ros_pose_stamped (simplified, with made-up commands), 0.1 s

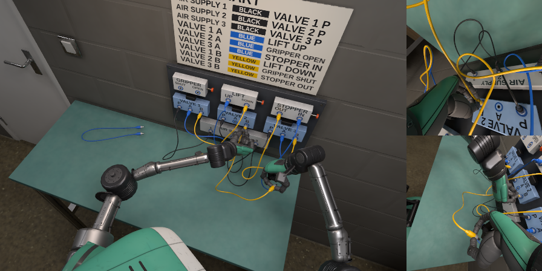R 527 -207 222, -25 -21 -95, 45 84 -30, 1, tips 18 35 106, 20 57 107, 7 45 63, -10 43 56, -22 41 51. L 717 -48 230, 100 0 0, 0 58 81, 0, tips 15 -41 124, 24 -59 125, 6 -49 125, -10 -41 59, -21 -40 54. Base. Camera 45 -133 1104, 56 21 -80, 34 -94 -1
right_pose: {position: {x: 0.5268, y: -0.2073, z: 0.2219}, orientation: {x: -0.249, y: -0.954, z: 0.134, w: 0.096}}
right_gripper: {position: 0.0011}
right_thumb: {thumb_x: 0.0181, thumb_y: 0.0350, thumb_z: 0.1062}
right_index: {index_x: 0.0197, index_y: 0.0571, index_z: 0.1074}
right_middle: {middle_x: 0.0068, middle_y: 0.0452, middle_z: 0.0630}
right_ring: {ring_x: -0.0101, ring_y: 0.0426, ring_z: 0.0560}
right_little: {little_x: -0.0218, little_y: 0.0414, little_z: 0.0507}
left_pose: {position: {x: 0.7167, y: -0.0479, z: 0.2297}, orientation: {x: 0.322, y: 0.629, z: 0.323, w: 0.629}}
left_gripper: {position: 0.0000}
left_thumb: {thumb_x: 0.0153, thumb_y: -0.0414, thumb_z: 0.1239}
left_index: {index_x: 0.0236, index_y: -0.0590, index_z: 0.1248}
left_middle: {middle_x: 0.0063, middle_y: -0.0489, middle_z: 0.1248}
left_ring: {ring_x: -0.0103, ring_y: -0.0415, ring_z: 0.0592}
left_little: {little_x: -0.0214, little_y: -0.0404, little_z: 0.0539}
base: {forward: 0.0000, left: 0.0000, turn_left: 0.000}

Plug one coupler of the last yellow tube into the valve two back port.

right_pose: {position: {x: 0.5277, y: -0.2074, z: 0.2214}, orientation: {x: -0.249, y: -0.954, z: 0.134, w: 0.097}}
right_gripper: {position: 0.0000}
right_thumb: {thumb_x: 0.0194, thumb_y: 0.0432, thumb_z: 0.1025}
right_index: {index_x: 0.0205, index_y: 0.0493, index_z: 0.1033}
right_middle: {middle_x: 0.0068, middle_y: 0.0444, middle_z: 0.0627}
right_ring: {ring_x: -0.0106, ring_y: 0.0421, ring_z: 0.0566}
right_little: {little_x: -0.0214, little_y: 0.0414, little_z: 0.0506}
left_pose: {position: {x: 0.7245, y: -0.0479, z: 0.2297}, orientation: {x: 0.322, y: 0.629, z: 0.323, w: 0.630}}
left_thumb: {thumb_x: 0.0152, thumb_y: -0.0469, thumb_z: 0.1221}
left_index: {index_x: 0.0231, index_y: -0.0562, index_z: 0.1240}
left_middle: {middle_x: 0.0060, middle_y: -0.0460, middle_z: 0.1232}
left_ring: {ring_x: -0.0097, ring_y: -0.0410, ring_z: 0.0591}
left_little: {little_x: -0.0209, little_y: -0.0403, little_z: 0.0538}
base: {forward: 0.0000, left: -0.0001, turn_left: 0.000}
